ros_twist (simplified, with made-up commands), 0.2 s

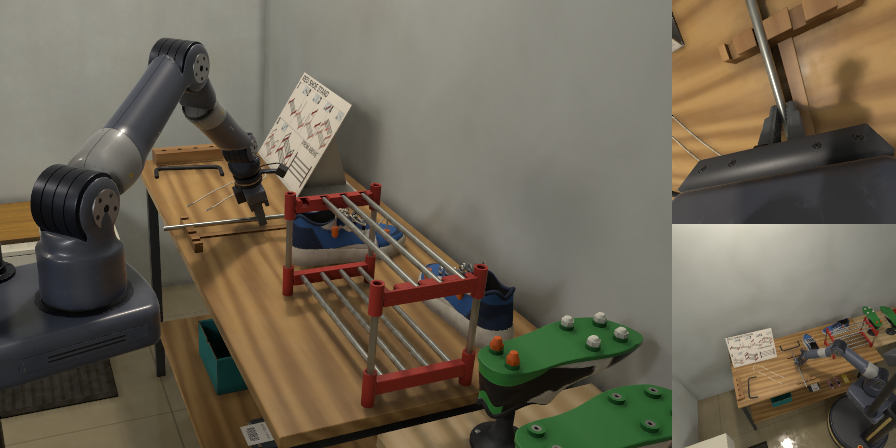R 618 334 24, 35 13 -93, -24 -95 -22, 11. Base. Camera -290 -1157 765, 56 73 -39, 80 -59 5

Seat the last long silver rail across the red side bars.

twist: {linear: {x: -0.001, y: 0.002, z: 0.030}, angular: {x: 0.00, y: 0.00, z: 0.00}}
gripper: {position: 0.000}
cmd_vel: {linear: {x: 0.000, y: 0.000}, angular: {z: 0.00}}
